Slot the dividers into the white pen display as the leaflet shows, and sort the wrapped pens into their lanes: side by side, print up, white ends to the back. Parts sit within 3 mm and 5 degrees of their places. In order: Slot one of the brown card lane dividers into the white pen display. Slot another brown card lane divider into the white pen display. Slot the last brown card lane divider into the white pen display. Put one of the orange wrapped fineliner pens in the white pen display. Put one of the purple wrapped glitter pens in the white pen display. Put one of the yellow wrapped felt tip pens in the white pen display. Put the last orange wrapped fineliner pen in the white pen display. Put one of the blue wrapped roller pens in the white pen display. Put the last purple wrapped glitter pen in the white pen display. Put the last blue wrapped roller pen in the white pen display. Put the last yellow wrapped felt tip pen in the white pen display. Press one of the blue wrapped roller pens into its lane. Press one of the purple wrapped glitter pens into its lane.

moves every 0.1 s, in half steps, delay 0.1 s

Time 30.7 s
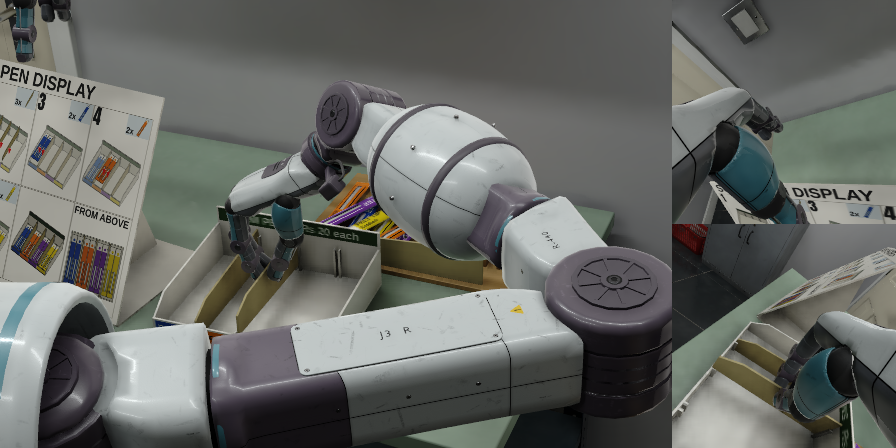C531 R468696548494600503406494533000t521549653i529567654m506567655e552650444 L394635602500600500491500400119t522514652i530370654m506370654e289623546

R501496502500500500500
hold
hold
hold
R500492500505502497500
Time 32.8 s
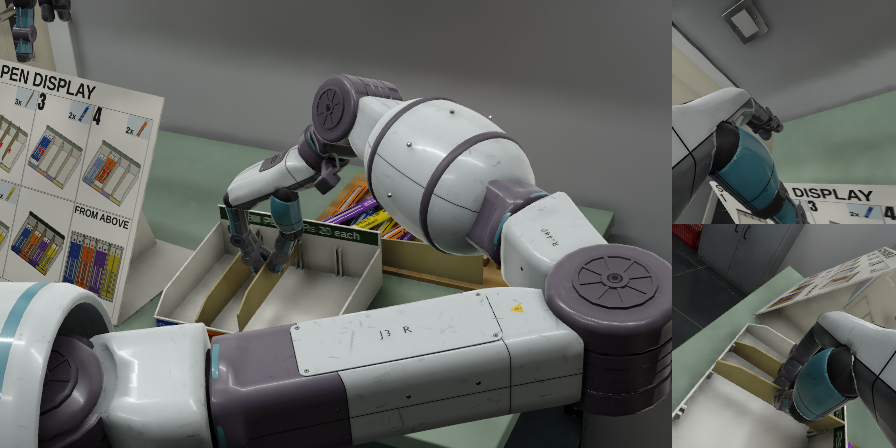C531 R468694549496600505406495535000t521548653i529567654m506566654e552649444 L394635602500600500491500400119t522514652i530370654m506370654e289623546

R500512500
R500512500
R500498500
hold
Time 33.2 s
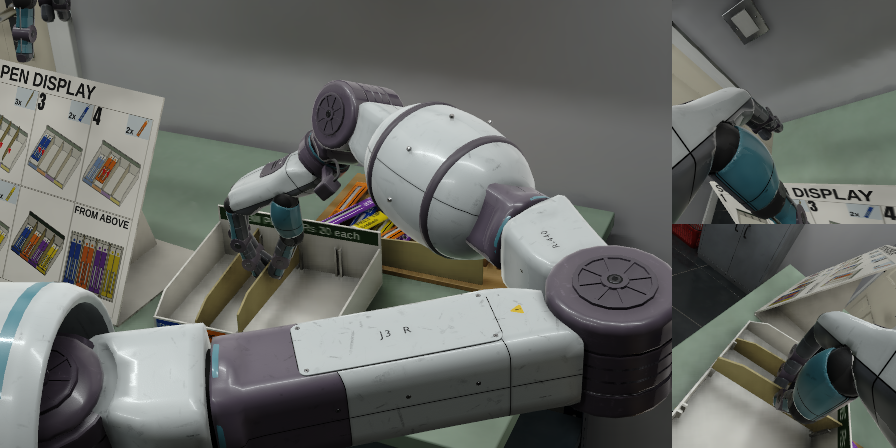C531 R468696549496600505406495535000t521549653i529566654m506567654e552649444 L394635602500600500491500400119t522514652i530370654m506370654e289623546

hold
R500502500
hold
hold
R500492500
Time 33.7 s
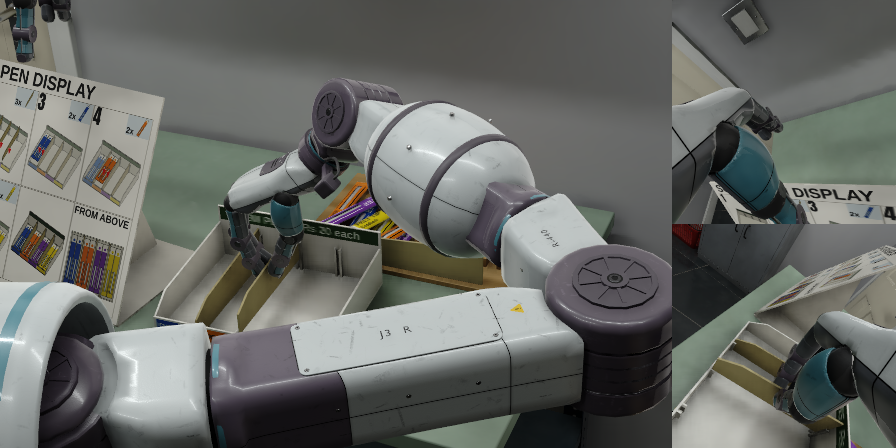C531 R468695549496600505406495535000t521548653i529567654m506566654e552649444 L394635602500600500491500400119t522514652i530370654m506370654e289623546

R499486498
R497482499
R497482499
R499488498
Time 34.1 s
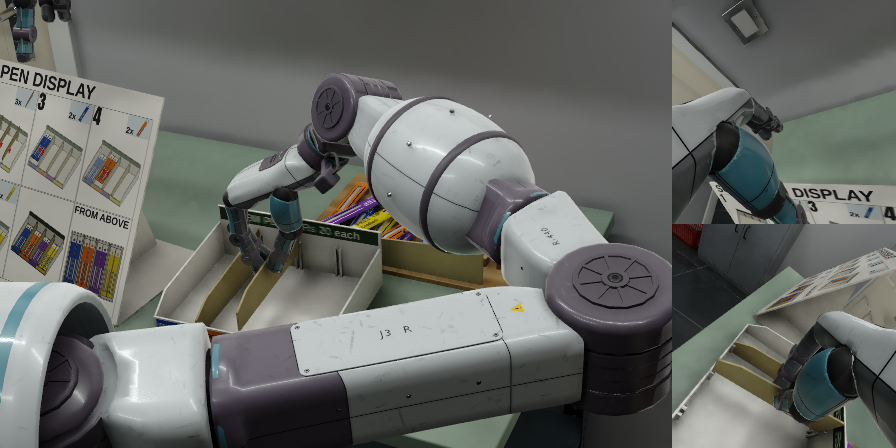C531 R468692549496600505406495535000t521548653i529567654m506566654e552648444 L394635602500600500491500400119t522514652i530370654m506370654e289623546

hold
hold
hold
R501502502498500501500
R503502505494498502500
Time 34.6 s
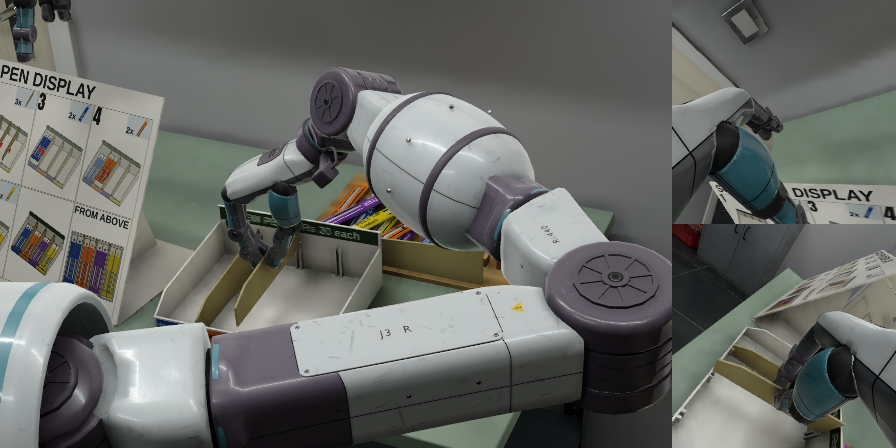C531 R468691548496600505406495535000t521548653i529567654m506566654e552648444 L394635602500600500491500400119t522514652i530370654m506370654e289623546

R505506507494498502500
R503508505
R501512502498500501500
R501512502
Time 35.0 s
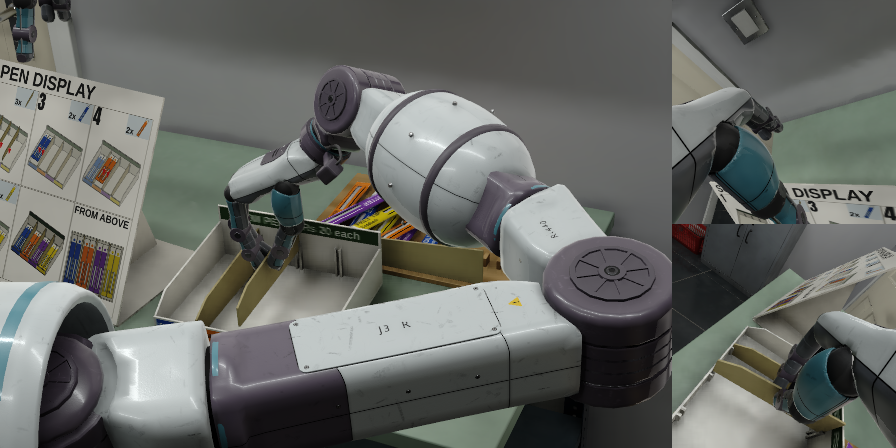C531 R468692549495600502406495534000t521548653i529567654m506566654e552648445 L394635602500600500491500400119t522514652i530370654m506370654e289623546

R501514502
R500512500
R500512500
R500510500
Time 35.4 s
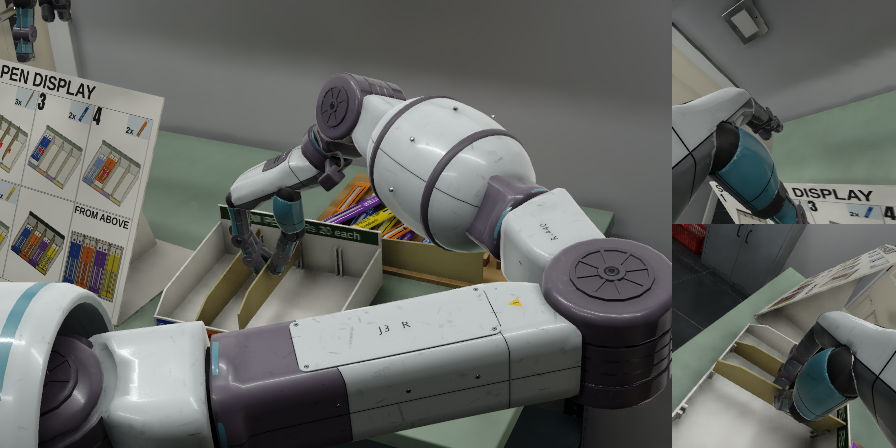C531 R468695549495600502406495534000t521548653i529567654m506566654e552649445 L394635602500600500491500400119t522514652i530370654m506370654e289623546

R500510500
R500512500
R500516500
R500514500t501515495i500492497m500493497
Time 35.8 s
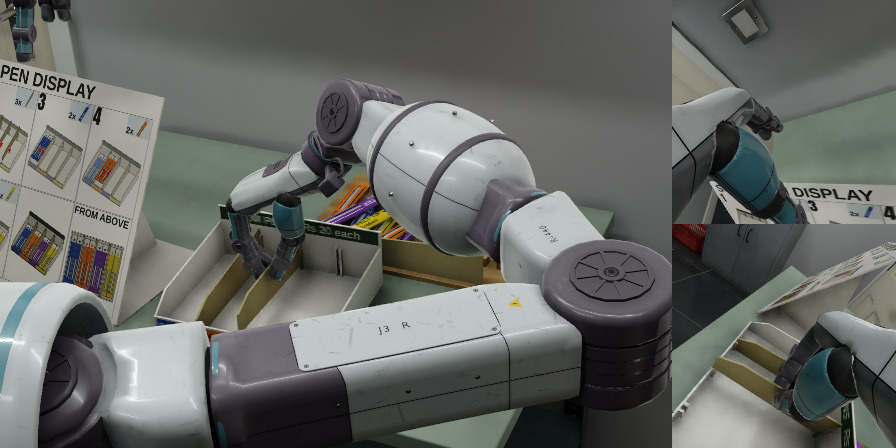C531 R468697549495600501406495534000t521549653i529567654m506566654e552649445 L394635602500600500491500400119t522514652i530370654m506370654e289623546

R501498502
hold
hold
hold
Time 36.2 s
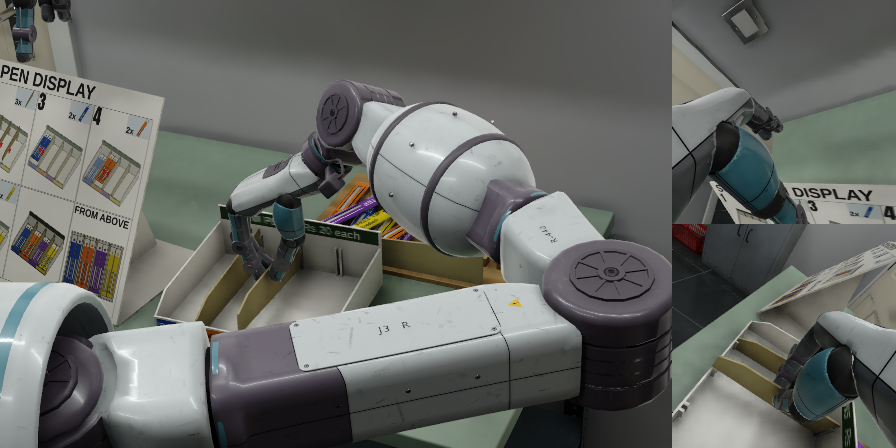C531 R468696549495600501406495534000t521548653i530567654m506566654e552649445 L394635602500600500491500400119t522514652i530370654m506370654e289623546

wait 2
R500494500503500498500
R498486501508502494500
R498480501511502495500
R499482498511502495500
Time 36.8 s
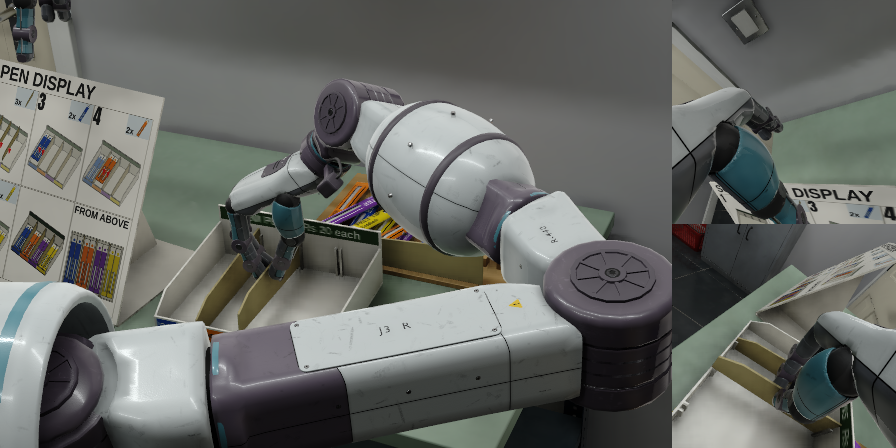C531 R468695549497600505406496535000t521548653i530567654m506566654e552648444 L394635602500600500491499400119t522514652i530370654m506370654e289623546

R499484498509502496500
R499484498508500497500
R500488500506500498500
R500496500
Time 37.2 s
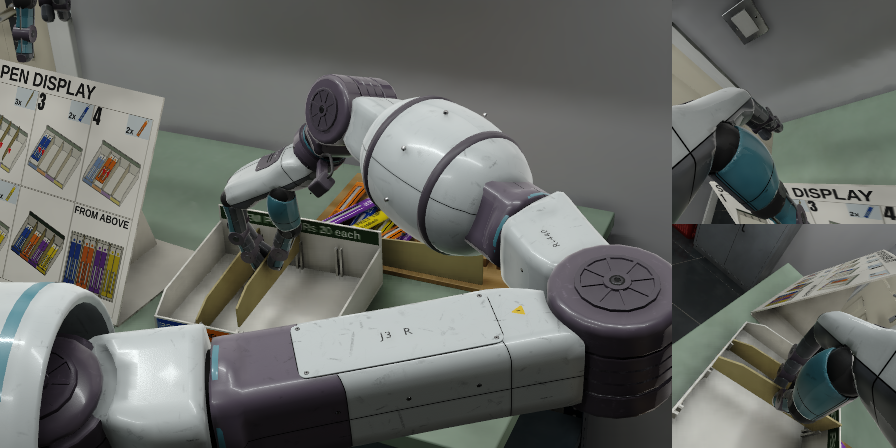C531 R468691549499599511406496535000t521548653i530567654m506566654e552648442 L394635602500600500491500400119t522514652i530370654m506370654e289623546

hold
hold
hold
R501504502497500499500
R502508503
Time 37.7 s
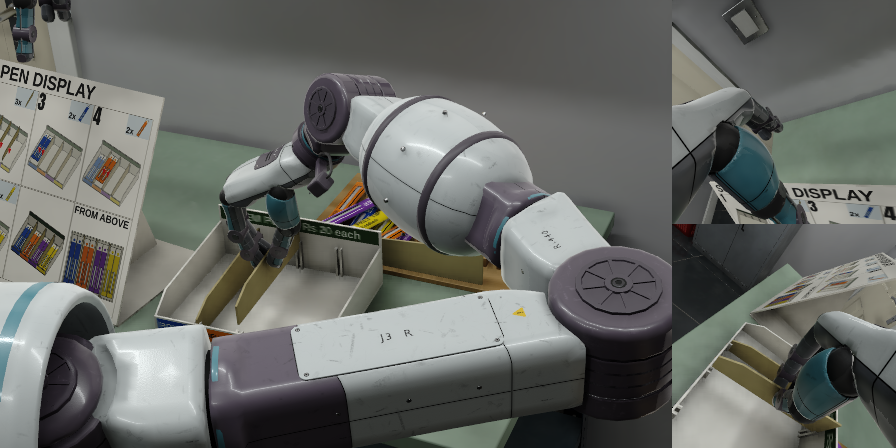C531 R468691549500599512406496535000t521548653i530567654m506566654e552648442 L394635602500600500491500400119t522514652i530370654m506370654e289623546

R502510503
R501512502
R501512502
R501512502
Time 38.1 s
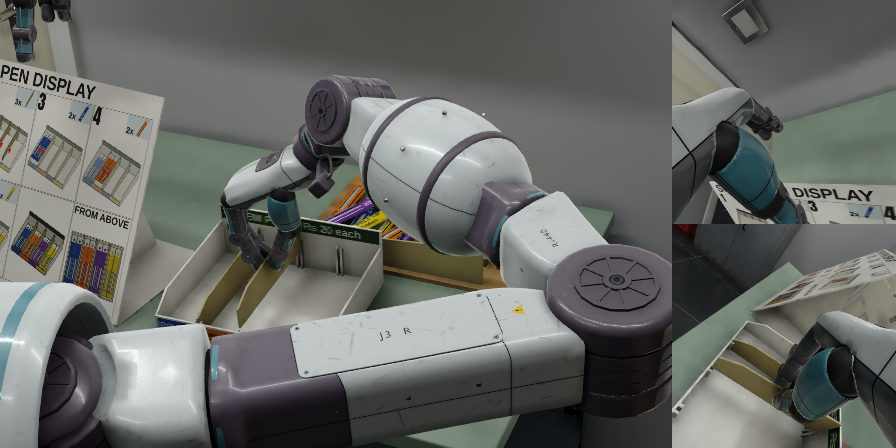C531 R468693549500599510406496535000t521548653i530567654m506566654e552648442 L394635602500600500491500400119t522514652i530370654m506370654e289623546

R501512502
R500512500
R500512500
R500512500
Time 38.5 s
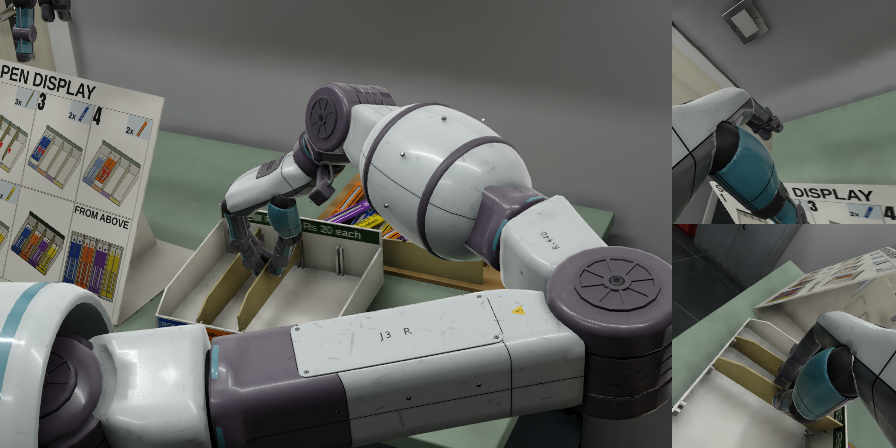C531 R468695549500599511406496535000t521548653i530567654m506566654e552649442 L394635602500600500491500400119t522514652i530370654m506370654e289623546

R500512500
R500512500
R500510500
R500510500
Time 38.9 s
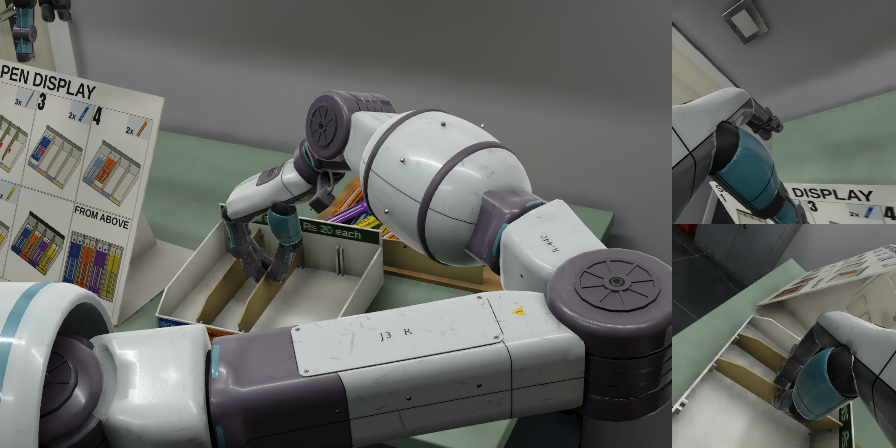C531 R468698549500599511406496535000t521548653i530567654m506566654e552649442 L394635602500600500491500400119t522514652i530370654m506370654e289623546

R500510500
R500510500
hold
R500504500
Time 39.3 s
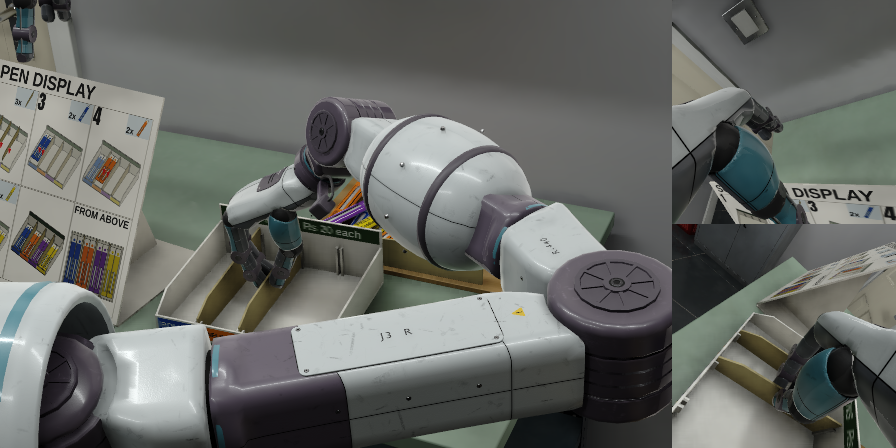C531 R468700549500599511406496535000t521548653i530567654m506566654e552649442 L394635602500600500491500400119t522514652i530370654m506370654e289623546

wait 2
Rt501508498i500496499m500496498
Rt501500500i500499500m500499500
Rt500499500i500501500m500501500
hold
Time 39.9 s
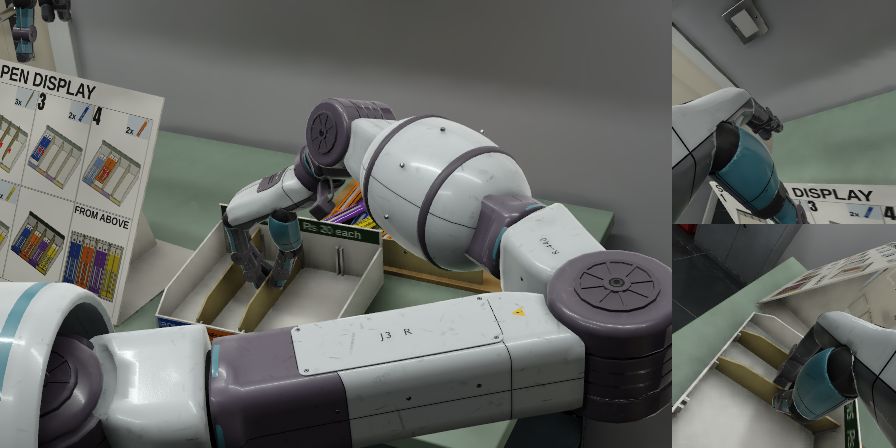C531 R468700549500599511406496535000t521547653i530567655m506567655e552649442 L394635602500600500491500400119t522514652i530370654m506370654e289623546

Rt500500499i500501500m500501500
Rt500499500i500502500m500502500
Rt500495500i500506500m500506500
Rt500491500i500508500m500509500
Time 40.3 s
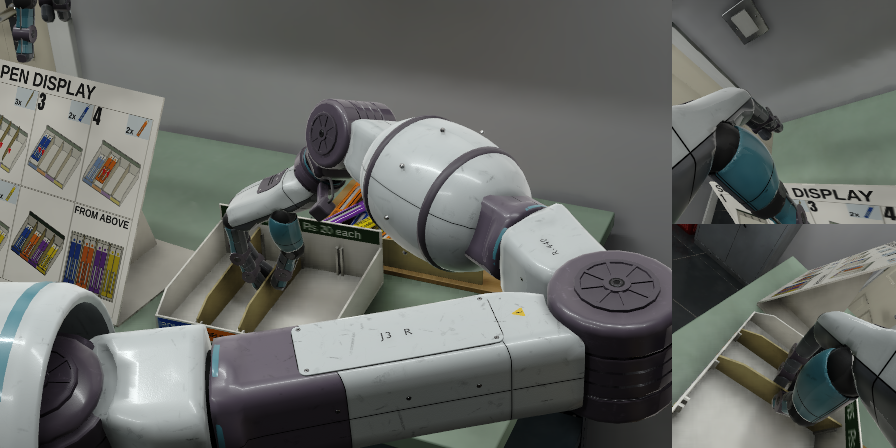C531 R468700549500599511406496535004t521545653i530570654m506570654e552649442 L394635602500600500491500400119t522514652i530370654m506370654e289623546

Rt500494500m500507500
hold
hold
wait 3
R500478500
